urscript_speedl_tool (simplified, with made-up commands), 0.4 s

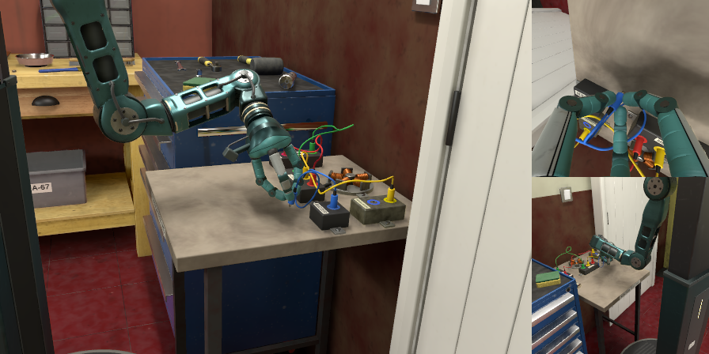R 59 400 955, 40 89 -21, -6 25 97, 12, tips 0 -16 152, 11 6 151, -13 8 152. Base. Camera 1246, 1 36 93, 100 -3 0

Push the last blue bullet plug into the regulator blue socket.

speedl(in_tool([-0.025, -0.012, 0.044, 0.05, -0.11, 0.07]), a=5)
rq_move(238)
set_thumb([0.000, 0.000, 0.000])
set_index([0.000, 0.000, 0.000])
set_middle([0.000, 0.000, 0.000])
set_base([0.000, 0.000, 0.000])
